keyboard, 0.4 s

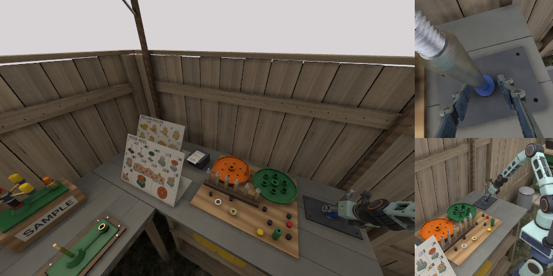R 616 681 346, 21 86 46, 91 0 -42, 56. Base. Camera 727, 0 57 82, 100 0 0

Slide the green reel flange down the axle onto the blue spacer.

> a24 r74 s32 x4
